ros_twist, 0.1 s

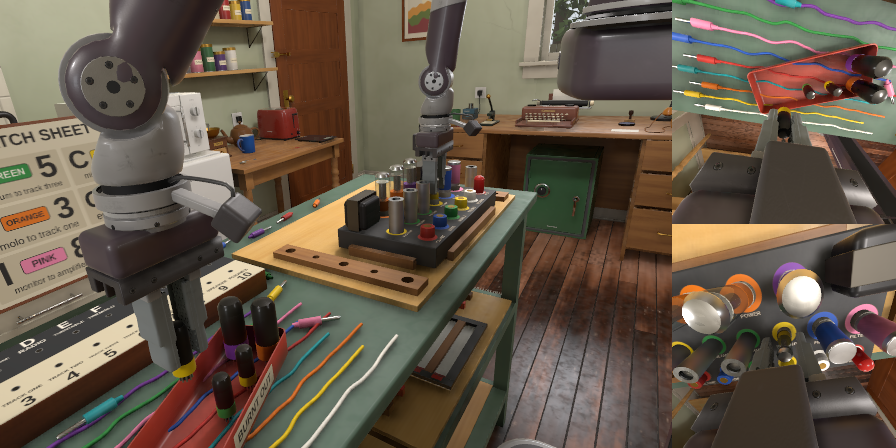R 402 -99 100, 0 0 -100, 0 -100 0, 34. L 357 596 143, 1 0 -100, 0 -100 0, 20. Base. Camera 48 767 372, 55 -75 -36, -82 -57 -6

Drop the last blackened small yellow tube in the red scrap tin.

right_twist: {linear: {x: 0.000, y: -0.005, z: 0.017}, angular: {x: 0.00, y: 0.00, z: 0.00}}
right_gripper: {position: 0.034}
left_twist: {linear: {x: 0.000, y: 0.000, z: 0.000}, angular: {x: 0.00, y: 0.00, z: 0.00}}
left_gripper: {position: 0.000}
cmd_vel: {linear: {x: 0.000, y: 0.000}, angular: {z: 0.00}}
